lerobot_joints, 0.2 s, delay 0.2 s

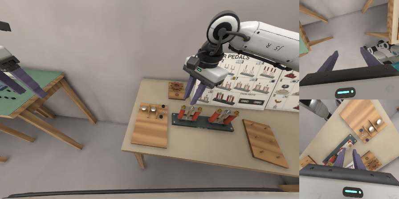R joints 95 43 -82 106 -83 100 125, 437 -183 173, 0 0 -100, 88 48 0, 30. L joints -35 114 42 91 109 -94 4, 433 453 229, 0 0 -100, -22 -98 0, 92. Torso joints 380. Base. Head -1 48. Camera 148 -2 497, 67 -1 -75, -2 -100 0
{"right_j1.pos": 95.3, "right_j2.pos": 43.0, "right_j3.pos": -82.4, "right_j4.pos": 105.7, "right_j5.pos": -83.0, "right_j6.pos": 99.8, "right_j7.pos": 124.6, "right_grip.pos": 23, "left_j1.pos": -34.8, "left_j2.pos": 113.9, "left_j3.pos": 41.9, "left_j4.pos": 90.7, "left_j5.pos": 109.4, "left_j6.pos": -94.0, "left_j7.pos": 3.8, "left_grip.pos": 72, "t1.pos": 379.8, "forward.pos": 0.0, "left.pos": 0.0, "turn_left.pos": 0.0, "pan.pos": -0.9, "tilt.pos": 48.2}

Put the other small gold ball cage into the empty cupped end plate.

{"right_j1.pos": 91.1, "right_j2.pos": 27.8, "right_j3.pos": -86.1, "right_j4.pos": 94.4, "right_j5.pos": -88.8, "right_j6.pos": 94.3, "right_j7.pos": 127.7, "right_grip.pos": 23, "left_j1.pos": -34.9, "left_j2.pos": 113.7, "left_j3.pos": 41.8, "left_j4.pos": 91.0, "left_j5.pos": 109.3, "left_j6.pos": -93.8, "left_j7.pos": 3.9, "left_grip.pos": 72, "t1.pos": 381.8, "forward.pos": 0.0, "left.pos": 0.0, "turn_left.pos": 0.0, "pan.pos": -0.9, "tilt.pos": 48.2}
